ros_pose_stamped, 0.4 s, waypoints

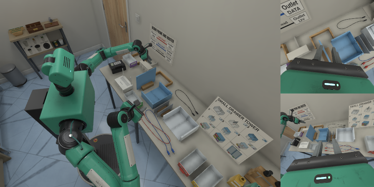R 449 -114 507, 60 61 -52, 63 -76 -17, 34. L 619 488 322, 56 -2 -83, -18 -98 -10, 32. Base. Camera 387 -578 1190, 8 63 -77, 99 -14 -2
right_pose: {position: {x: 0.4488, y: -0.1145, z: 0.5068}, orientation: {x: -0.834, y: -0.256, z: -0.430, w: 0.233}}
right_gripper: {position: 0.0339}
left_pose: {position: {x: 0.6192, y: 0.4875, z: 0.3222}, orientation: {x: -0.950, y: 0.100, z: -0.295, w: 0.020}}
left_gripper: {position: 0.0315}
base: {forward: 0.0000, left: 0.0000, turn_left: 0.000}

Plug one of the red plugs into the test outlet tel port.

right_pose: {position: {x: 0.4781, y: -0.0868, z: 0.4107}, orientation: {x: -0.854, y: -0.217, z: -0.347, w: 0.322}}
left_pose: {position: {x: 0.5608, y: 0.3571, z: 0.2473}, orientation: {x: -0.943, y: 0.252, z: -0.218, w: 0.017}}
base: {forward: 0.0000, left: -0.0001, turn_left: 0.000}
